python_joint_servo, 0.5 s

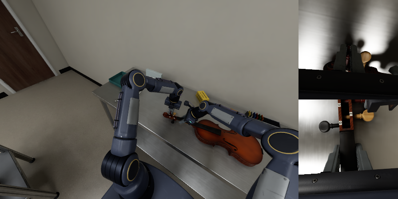R joints -11 65 24 72 -18 48 -63, 523 124 33, -7 46 -88, 99 14 -1, 27. L joints 15 50 23 80 -43 62 32, 557 225 23, -1 0 -100, 13 -99 0, 7. Torso joints 512. Base. Camera 38 49 678, 57 42 -71, 60 -80 0
right.servo_j([-0.190, 1.127, 0.417, 1.259, -0.307, 0.829, -1.101])
right.gripper.move(0.027)
left.servo_j([0.268, 0.866, 0.407, 1.391, -0.758, 1.082, 0.564])
left.gripper.move(0.007)
torso.move(0.512)
base.move(0.000, 0.000, 0.000)

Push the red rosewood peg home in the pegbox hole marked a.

right.servo_j([-0.187, 1.136, 0.417, 1.258, -0.308, 0.825, -1.105])
right.gripper.move(0.000)
left.servo_j([0.405, 0.844, 0.495, 1.434, -0.651, 1.002, 0.446])
left.gripper.move(0.000)
